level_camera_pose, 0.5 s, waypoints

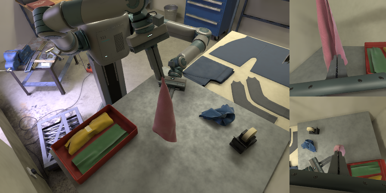R 32 439 506, 27 93 -27, -87 11 -49, 3. L 57 666 535, -33 30 -90, -93 5 36, 2. Base. Camera 887, -4 73 68, 100 5 0
R508610376527593473413511451003 L514666384467530410407505536002 B500500500

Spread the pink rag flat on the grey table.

R506610375527592472408517465000 L520663389470542414408512538006
